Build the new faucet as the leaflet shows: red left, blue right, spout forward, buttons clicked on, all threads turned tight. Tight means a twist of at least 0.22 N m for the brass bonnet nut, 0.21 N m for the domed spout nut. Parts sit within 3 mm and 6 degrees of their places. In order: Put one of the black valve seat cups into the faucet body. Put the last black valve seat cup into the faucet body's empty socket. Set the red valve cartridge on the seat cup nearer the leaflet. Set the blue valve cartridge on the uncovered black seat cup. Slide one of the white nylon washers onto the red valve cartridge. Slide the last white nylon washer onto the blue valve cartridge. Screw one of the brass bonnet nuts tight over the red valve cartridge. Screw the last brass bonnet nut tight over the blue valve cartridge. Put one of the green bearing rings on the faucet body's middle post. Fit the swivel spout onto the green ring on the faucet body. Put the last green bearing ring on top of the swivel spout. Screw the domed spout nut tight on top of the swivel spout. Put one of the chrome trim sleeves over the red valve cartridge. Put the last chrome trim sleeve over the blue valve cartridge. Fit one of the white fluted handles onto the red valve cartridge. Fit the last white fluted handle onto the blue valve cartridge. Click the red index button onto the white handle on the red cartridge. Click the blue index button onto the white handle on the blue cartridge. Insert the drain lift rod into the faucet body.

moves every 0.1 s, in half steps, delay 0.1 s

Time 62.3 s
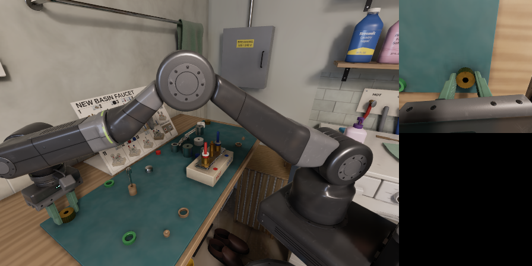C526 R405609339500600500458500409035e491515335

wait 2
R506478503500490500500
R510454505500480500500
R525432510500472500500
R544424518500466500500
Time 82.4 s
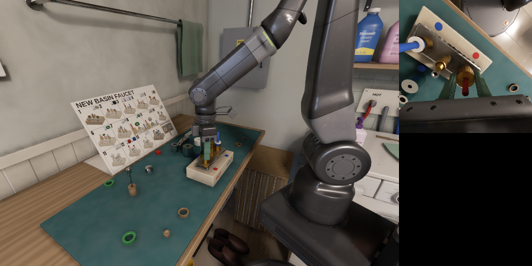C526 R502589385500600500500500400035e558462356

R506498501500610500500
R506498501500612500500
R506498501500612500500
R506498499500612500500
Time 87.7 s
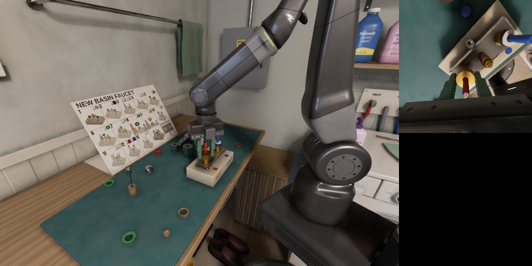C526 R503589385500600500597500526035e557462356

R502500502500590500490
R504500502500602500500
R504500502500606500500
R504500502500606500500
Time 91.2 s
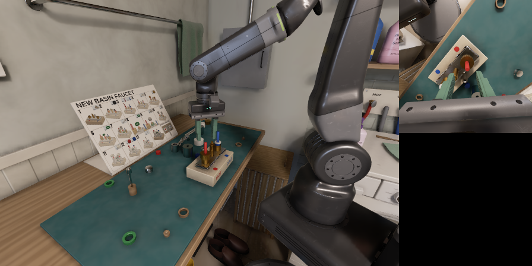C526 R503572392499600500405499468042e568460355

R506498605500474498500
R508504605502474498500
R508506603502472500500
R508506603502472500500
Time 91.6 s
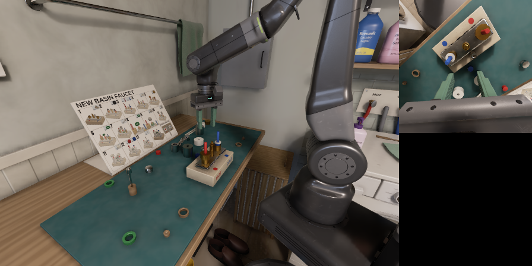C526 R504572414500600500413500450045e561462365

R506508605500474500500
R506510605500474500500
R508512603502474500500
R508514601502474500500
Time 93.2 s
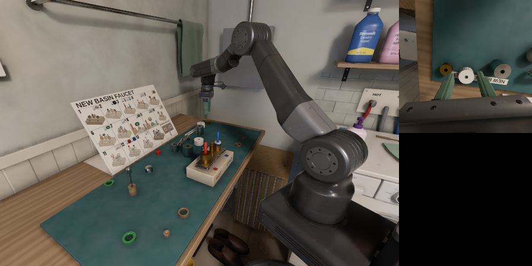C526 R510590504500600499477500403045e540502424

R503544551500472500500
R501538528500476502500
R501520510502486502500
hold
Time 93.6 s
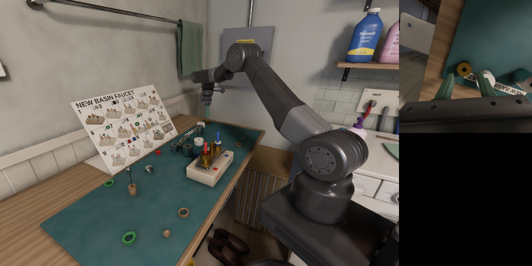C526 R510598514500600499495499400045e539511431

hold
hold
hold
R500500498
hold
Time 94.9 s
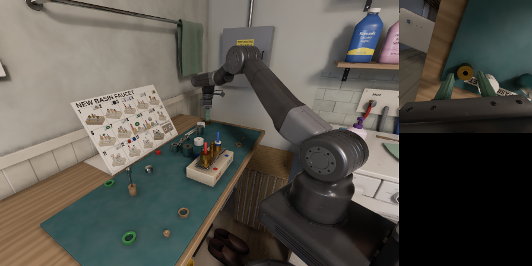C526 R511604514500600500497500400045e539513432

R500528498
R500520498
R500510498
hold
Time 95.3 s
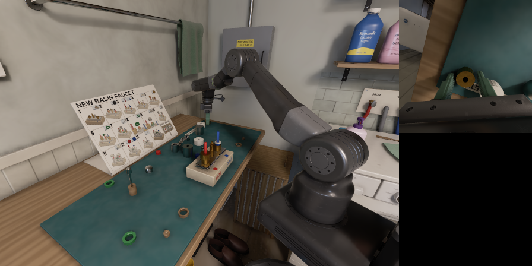C526 R510609514500600500497500400045e538515433

hold
R500496496500500500460
R500496498500500500460
R500498498500500500460
hold
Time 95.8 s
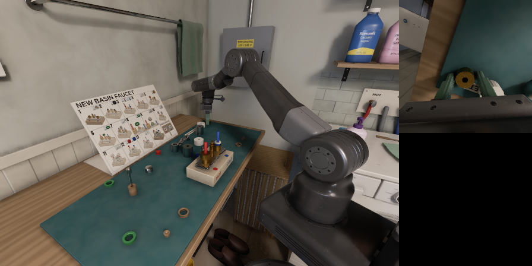C526 R510609514500600500497500400044e538515433

R502498498500500500464
hold
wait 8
R501476492500492500500
R502452484500482500500
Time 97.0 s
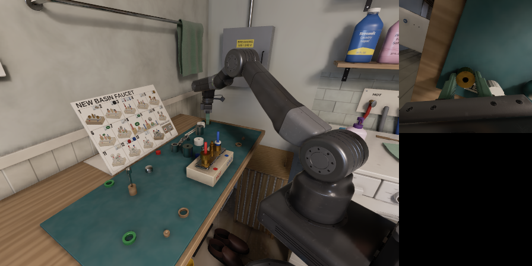C526 R511608514500600499499499400035e538514432

R502434460500476500500
R504430434500472500500
R504432414500470500500
R505442402500470500500
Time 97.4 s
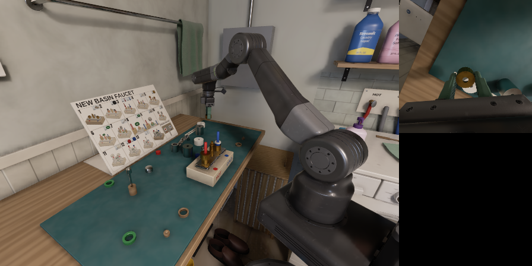C526 R511593501500600500519500402035e541498421

R504452398500470500500
R506458396500470498500
R506462394498470498500
R506464392498470500500
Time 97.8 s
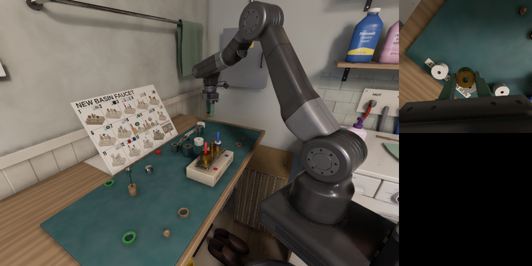C526 R512584478500600500541500409035e546481404

R504468392500470500500
R504470392500470500500
R506472392498470500500
R506474390498470500500
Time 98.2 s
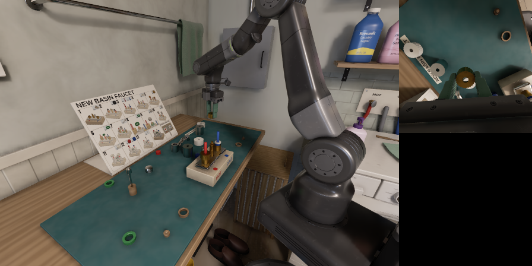C526 R513578455500600500561500421035e552470386

R506476390498470500500
R506478390498472500500
R506480390500472500500
R504482390500470500500
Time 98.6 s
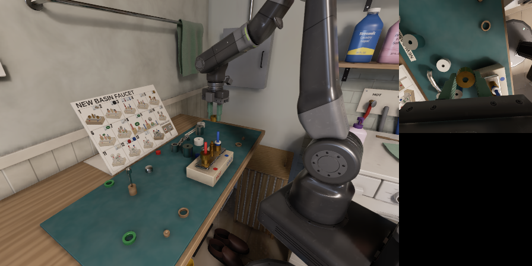C526 R514573431500600500577500436035e561463370

R506486394498470500500
R505490402498470500500
R505498424498472500500
R503506450498476500500
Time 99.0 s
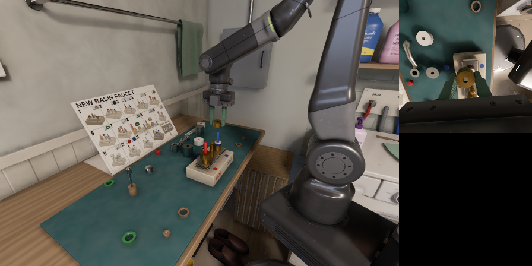C526 R516571410501600500590500455035e571460358

R500506476
R501502492500496500500
hold
hold
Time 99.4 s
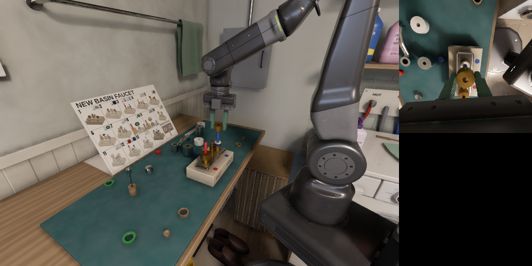C526 R516572407501600500592499461035e572459357

hold
hold
R500500502
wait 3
R502514500
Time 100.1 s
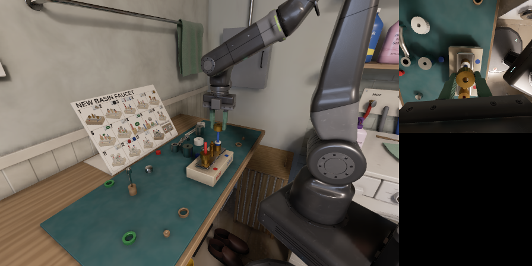C526 R515572407501600500592499461035e571459357

R500528498
R500528498
R500520498500500502500
R502516500
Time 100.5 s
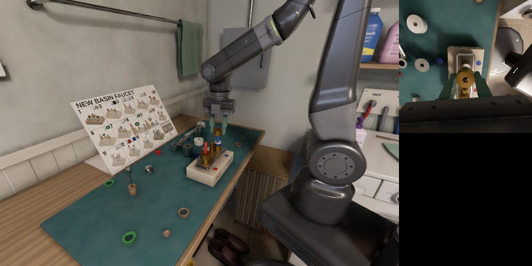C526 R515578407500600500592500461035e568460359

R502516500
R500522500
R500530498
R502532498
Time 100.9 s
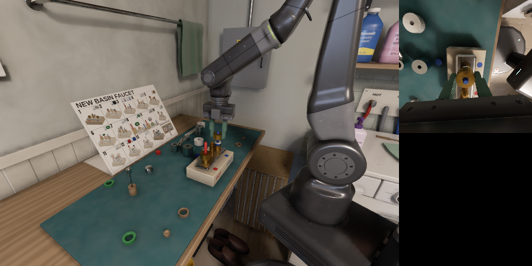C526 R515582407500600500592500461035e566461360

R502532500
R502524500
R502516500
R502508500
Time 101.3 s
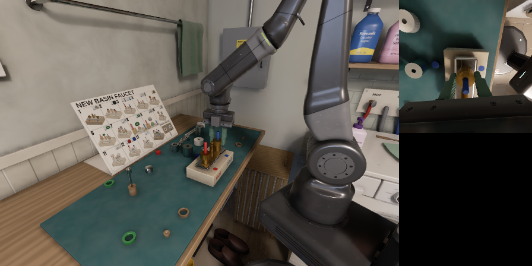C526 R515589407500600500592500461035e561462363

hold
hold
R500504500500542500500
R500504500500586500500
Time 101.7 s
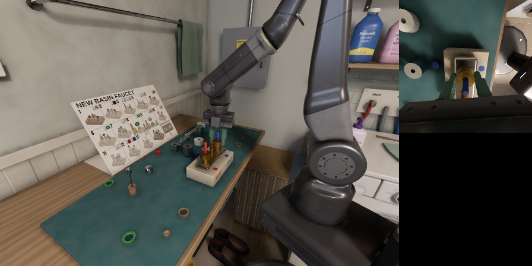C526 R515589407500600500587500450035e560462363

R500504500500602500500
R500504502500604500500
R502504502500604500500
R502504502500602500500
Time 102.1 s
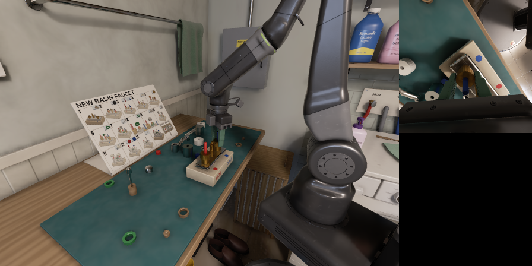C526 R515589407500600500527500404035e560462363

R502504502500602500500
R502504502500604500500
R502504502500604500500
R502504502500604500500
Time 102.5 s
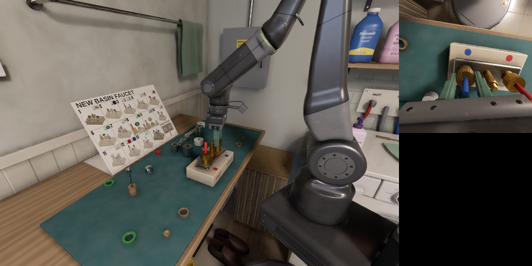C526 R515589407500600500453500412035e560462364

R502504502500604500500
R502504502500604500500
R502504500500602500500
R502504500500602500500
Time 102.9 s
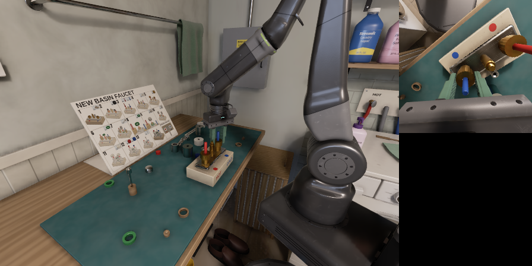C526 R515589407500600500405500470035e560462364

R502504500500604500500
R502504500500604500500
R502504500500604500500
R502504500500604500500
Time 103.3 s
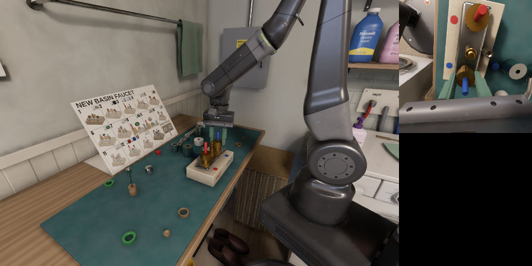C526 R516589407500600500411500545035e560462364

R502504500500604500500
R502504500500604500500
R502504500500602500500
R502504500500602500500
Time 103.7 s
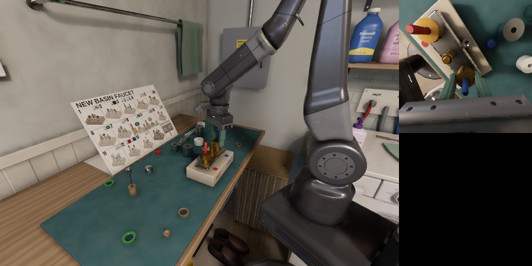C526 R516589407500600500467500595035e560462364

R502504500500604500500
R502504500500598500500
R502504500500560500500
R502504500500522500500
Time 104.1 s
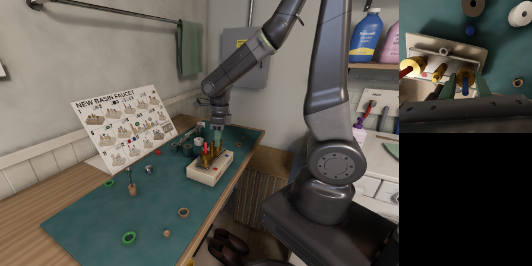C526 R516589407500600500530500595035e560462363

hold
hold
R502504500500498500510
R502504500500494500508
R502504500500486500500
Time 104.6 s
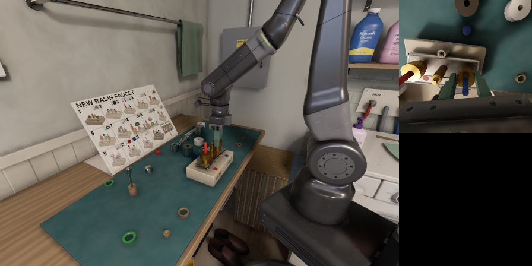C526 R516589407500600500531500595037e560462364

R500502500500472500500
R500498500500440500500
R502498500500408500500
R502498500500394500500
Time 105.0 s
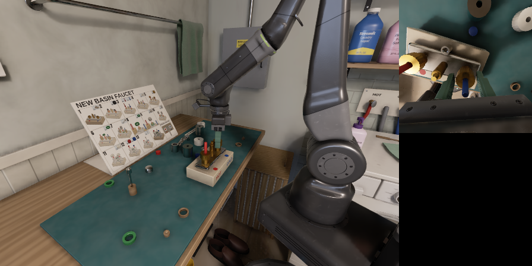C526 R516589407500600500497500600043e560462364

R500500500500390500500
R500500500500390502500
R502498500500390500500
R502498500500392500500
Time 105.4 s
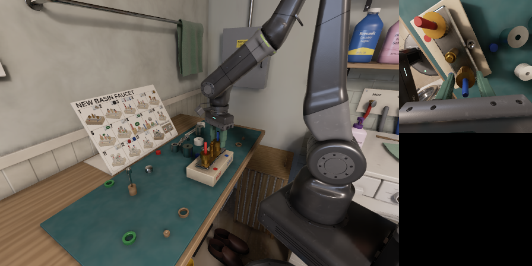C526 R516589407500600500424500565043e560462364

R500498500500392500500
R500500500500390500500
R502500498500390500500
R502500498500390500500
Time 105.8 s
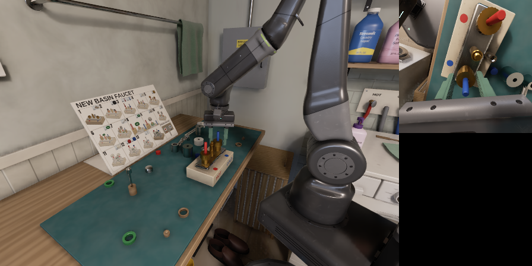C526 R516589407500600500401500488043e560462364

R502498500500390500500
R500498500500392500500
R500498500500392500500
R500500500500390500500
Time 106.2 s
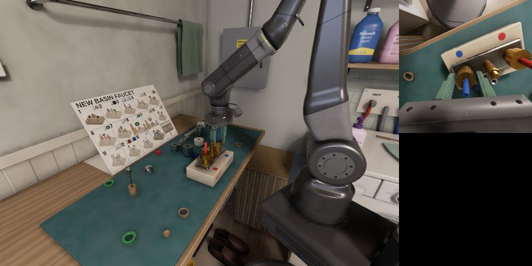C526 R516589407500600500441500419043e560462364

R502500500500390500500
R502498500500390500500
R502498500500392500500
R500500500500392500500
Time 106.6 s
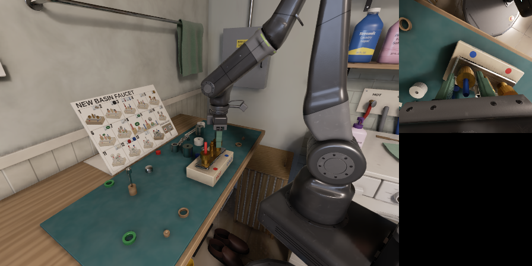C526 R516589407500600500520500402043e560462364

R500500498500390500500
R502498498502390500500
R502498500502390500500
R502500500500390500500
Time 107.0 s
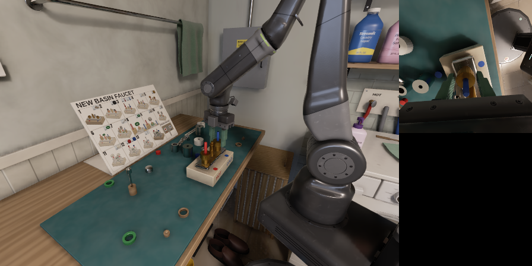C526 R516589407500600500586500449043e560462363

R500500500500392500500
R500498500500392500500
R502498500500390500500
R502500500500390500500
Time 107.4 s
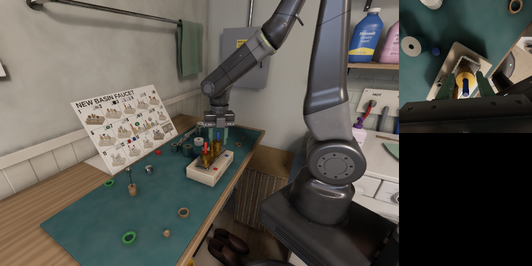C526 R515589407500600500596500528043e560462363

R502500500500398500460
R500498498500440500460
R500498498500484500460
R502500500500510500500
